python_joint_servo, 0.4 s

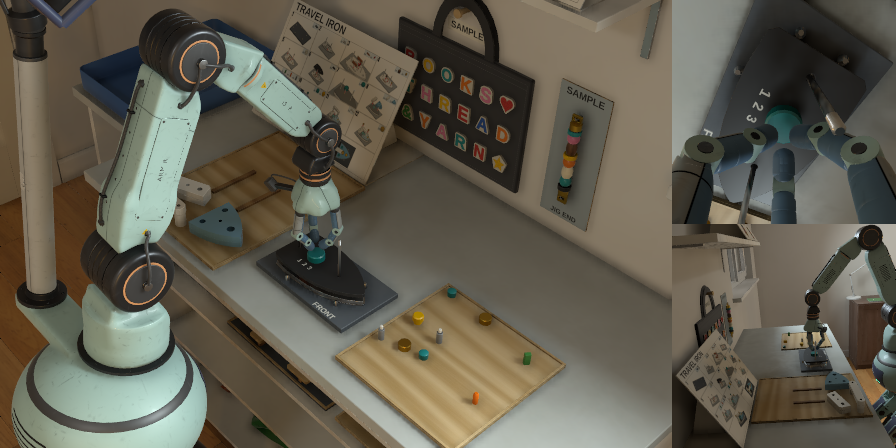R joints 3 8 124 0 39 -2, 361 -18 89, 0 -1 -100, 100 -1 0, 11, tips 0 -14 147, 12 7 146, -12 7 147. Torso joints 245. Base. Camera -560 -1107 1261, 52 58 -62, 75 -66 0
arm.servo_j([0.044, 0.137, 2.160, 0.003, 0.685, -0.034])
arm.gripper.move(0.011)
arm.move_thumb(0.000, -0.014, 0.147)
arm.move_index(0.012, 0.007, 0.146)
arm.move_middle(-0.012, 0.007, 0.147)
torso.move(0.245)
base.move(0.000, 0.000, 0.000)

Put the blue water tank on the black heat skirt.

arm.servo_j([0.038, 0.041, 2.106, 0.001, 0.835, -0.026])
arm.gripper.move(0.094)
arm.move_thumb(0.000, -0.059, 0.147)
arm.move_index(0.051, 0.029, 0.147)
arm.move_middle(-0.051, 0.029, 0.147)
